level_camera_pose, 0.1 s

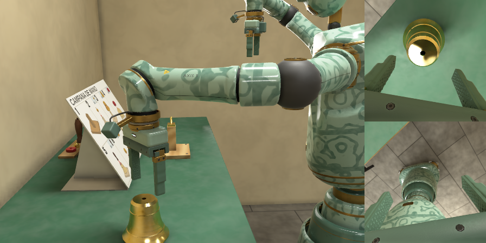R 274 68 1332, 0 100 0, 40 0 92, 110. L -82 297 665, 1 100 0, -59 1 81, 90. Base. Camera 417, -1 24 97, 100 2 0
R568517583500600500540500592110 L480574416501600500441501581090 B500500500

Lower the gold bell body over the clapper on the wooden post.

R569517583 L478574413500600500441501581090
